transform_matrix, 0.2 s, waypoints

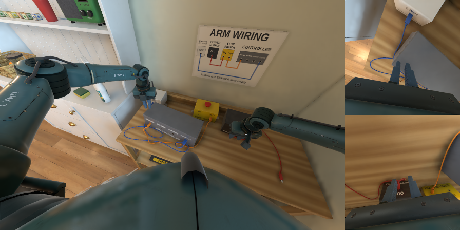R 453 -263 101, 23 0 -97, 11 99 2, 30. L 567 218 145, -1 0 -100, 5 -100 0, 13. Base. Camera 107 10 612, 66 9 -75, 13 -99 0
right matrix: -0.968 0.105 0.229 0.453 0.108 0.994 -0.001 -0.263 -0.228 0.024 -0.973 0.101; gripper: 0.030
left matrix: 0.999 0.053 -0.006 0.567 0.053 -0.999 0.002 0.218 -0.005 -0.002 -1.000 0.145; gripper: 0.013
base: 0.000 0.000 0.000

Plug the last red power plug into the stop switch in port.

right matrix: -0.983 0.125 0.132 0.424 0.127 0.992 0.009 -0.313 -0.130 0.026 -0.991 0.090
